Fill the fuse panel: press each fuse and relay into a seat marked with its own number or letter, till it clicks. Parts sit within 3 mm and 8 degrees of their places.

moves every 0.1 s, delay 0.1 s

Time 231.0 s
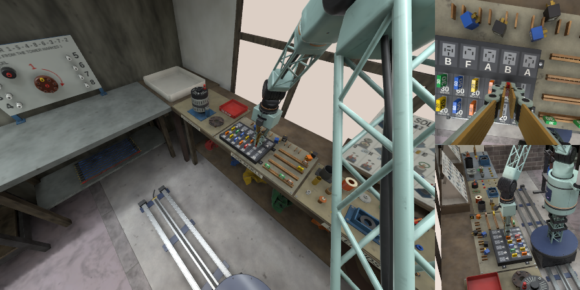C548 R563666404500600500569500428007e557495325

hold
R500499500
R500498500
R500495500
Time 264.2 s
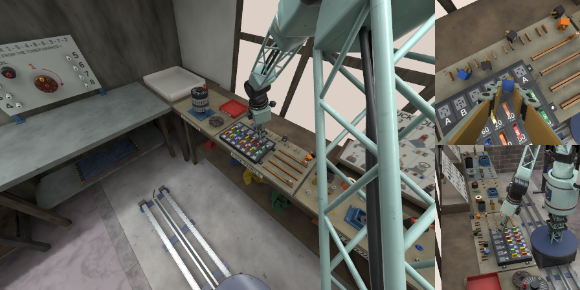C548 R567658415525596512513509401026e545492323

R494497514506509521500
R495499514506509520500
R494500513506509519500
R494501512506508519500
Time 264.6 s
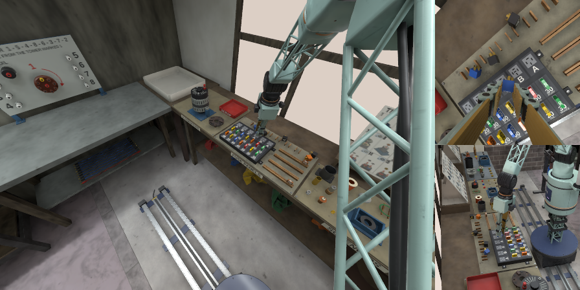C548 R565657420500598518495518402026e556491322

R495501512506508519500
R495501513506509519500
R494501513506509519500
R494501512506509519500
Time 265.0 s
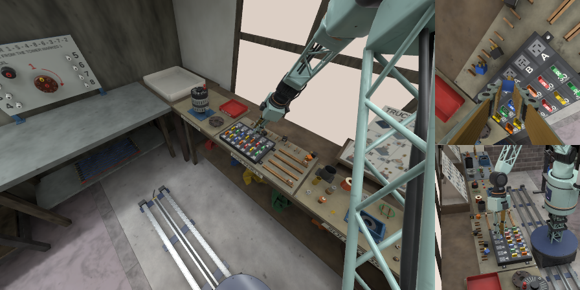C548 R562657426478594526477521405026e566492322

R494501512506509519500
R494502512506509519500
R493503513507509521500
R492503514507510522500
